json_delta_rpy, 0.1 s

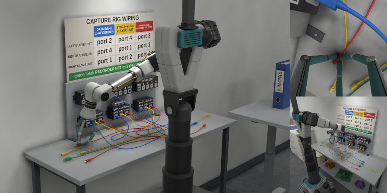R 548 125 9, 13 23 -96, -99 3 -13, 7, tips 0 -11 198, 6 6 193, -8 7 197. Base. Camera -1193 1428 843, 68 -69 -26, -71 -70 1

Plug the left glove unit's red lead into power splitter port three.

{"arm": {"grip": 0.18, "index": {"index_x": 1.1, "index_y": 0.7, "index_z": 0.4}}}
